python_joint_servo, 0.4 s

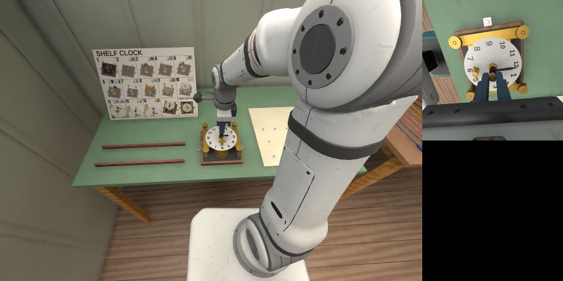R joints -16 7 124 0 49 -74, 436 110 127, 0 0 -100, 100 1 0, 12. Torso joints 410. Camera -2 150 625, 60 0 -80, 0 -100 0
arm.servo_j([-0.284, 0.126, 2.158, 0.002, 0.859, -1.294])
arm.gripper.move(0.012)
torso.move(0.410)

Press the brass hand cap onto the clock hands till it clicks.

arm.servo_j([-0.283, 0.146, 2.172, 0.002, 0.823, -1.296])
arm.gripper.move(0.000)
